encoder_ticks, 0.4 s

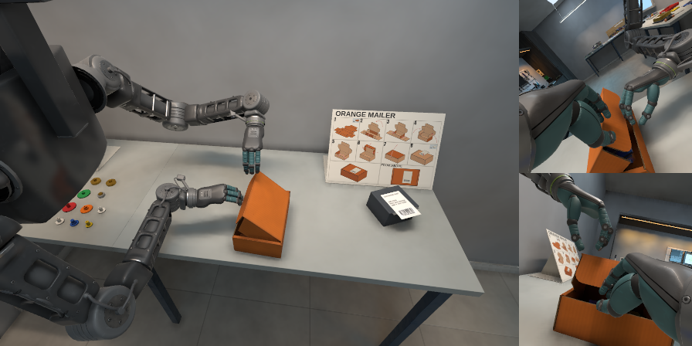R joints 23 9 -85 97 -57 -78 110, 417 137 956, 66 32 -68, 74 -22 63, 10, tips 15 34 125, 21 60 125, 4 60 125, -12 61 122. L joints 23 38 -17 101 93 -90 -62, 466 187 1046, -4 -25 -97, 5 97 -25, 24, tips 15 -28 125, 21 -66 125, 4 -67 125, -12 -66 122. Torso joints 464. Base. Camera 511 -482 1607, -1 75 -66, 100 0 -2
2308,2145,1080,3156,1400,1159,3298,10,15,34,125,21,60,125,4,60,125,-12,61,122,2313,2476,1853,3194,3101,1027,1341,24,15,-28,125,21,-66,125,4,-67,125,-12,-66,122,464,0,0,2048

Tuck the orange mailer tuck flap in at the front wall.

2309,2146,1080,3157,1402,1160,3299,10,15,34,125,21,60,125,4,60,125,-12,61,121,2468,2384,1716,3122,2969,1014,1458,9,16,-42,120,20,-59,124,4,-62,124,-12,-65,122,464,0,0,2048
